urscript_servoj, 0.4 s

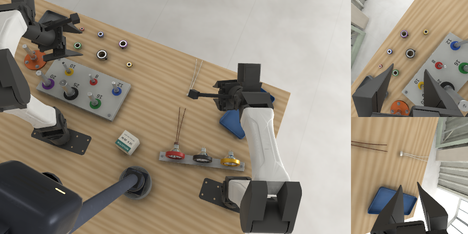R joints 18 -20 128 39 84 85, 332 -147 127, 47 26 -84, 77 35 54, 37. L joints -30 -6 119 57 64 84, 355 336 125, 37 -30 -88, -89 -40 -23, 75. Camera -91 -157 975, 34 11 -94, 34 -94 1
servoj([0.3187, -0.3442, 2.2402, 0.6841, 1.4724, 1.4759]) # right
rq_move(129) # right
servoj([-0.5200, -0.1128, 2.0727, 0.9934, 1.1110, 1.4619]) # left
rq_move(0) # left

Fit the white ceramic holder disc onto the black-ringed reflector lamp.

servoj([0.6011, 0.0529, 1.8702, 0.9064, 1.7016, 1.2585]) # right
rq_move(150) # right
